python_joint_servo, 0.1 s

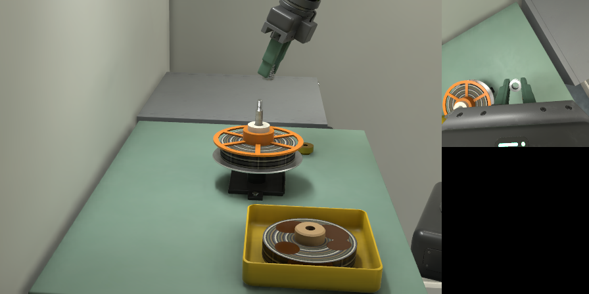R joints -21 8 107 -13 46 -148, 469 50 163, 38 -2 -92, -7 -100 0, 21. Torso joints 317. Camera 45 1160 441, 40 -85 -34, -90 -43 2
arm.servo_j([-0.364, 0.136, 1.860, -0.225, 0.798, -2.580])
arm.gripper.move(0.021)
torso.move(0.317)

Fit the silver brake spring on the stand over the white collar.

arm.servo_j([-0.462, 0.092, 1.821, -0.198, 0.874, -2.633])
arm.gripper.move(0.016)
